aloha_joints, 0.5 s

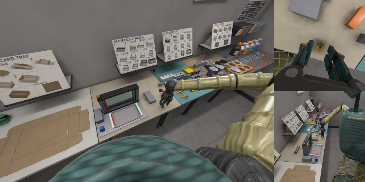R joints 107 68 46 126 78 64 43, 546 -353 55, 0 0 -100, 25 -97 0, 44. Torso joints 775. Base. Head -11 48. Camera 127 -16 762, 65 -13 -75, -19 -98 0
[1.873, 1.192, 0.806, 2.191, 1.369, 1.110, 0.753, 0.39, 0.775, 0.000, 0.000, 0.000, -0.191, 0.841]

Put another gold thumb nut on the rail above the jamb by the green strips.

[1.849, 1.179, 0.796, 2.173, 1.351, 1.082, 0.766, 0.39, 0.775, 0.000, 0.000, 0.000, -0.191, 0.841]
